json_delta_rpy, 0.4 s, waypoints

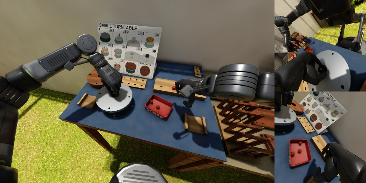R 442 -152 103, 1 0 -100, 96 30 1, 29, tips 16 17 107, 16 77 107, 6 44 74, -10 40 66, -22 39 60. L 459 159 91, 0 -1 -100, 53 85 -1, 13, tips 18 -29 124, 16 -68 125, 6 -45 63, -10 -43 56, -22 -42 51. Base. Head 6 40. Camera 156 8 465, 65 8 -76, 10 -100 -2

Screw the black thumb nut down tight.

{"right": {"position": {"x": -0.6, "y": 0.1, "z": 0.4}, "rotation": {"roll": 0.1, "pitch": 0.0, "yaw": 0.0}, "grip": 0.31, "thumb": {"thumb_x": -0.3, "thumb_y": -0.8, "thumb_z": -0.2}, "index": {"index_x": 0.0, "index_y": 0.0, "index_z": -0.1}, "middle": {"middle_x": 0.0, "middle_y": 0.0, "middle_z": 0.1}, "ring": {"ring_x": -0.1, "ring_y": 0.0, "ring_z": -0.4}, "little": {"little_x": 0.3, "little_y": 0.0, "little_z": 0.1}}, "left": {"position": {"x": -1.0, "y": 0.7, "z": 1.0}, "rotation": {"roll": 0.4, "pitch": 0.2, "yaw": -4.5}, "grip": 0.00, "thumb": {"thumb_x": 0.3, "thumb_y": -31.1, "thumb_z": -13.0}, "index": {"index_x": 4.2, "index_y": 32.1, "index_z": -13.9}, "middle": {"middle_x": 0.0, "middle_y": 0.7, "middle_z": -0.4}, "ring": {"ring_x": -0.3, "ring_y": 0.6, "ring_z": 0.1}, "little": {"little_x": 0.7, "little_y": 0.9, "little_z": 0.8}}, "base": {"forward": 0.0, "left": 0.1, "turn_left": 0.0}}
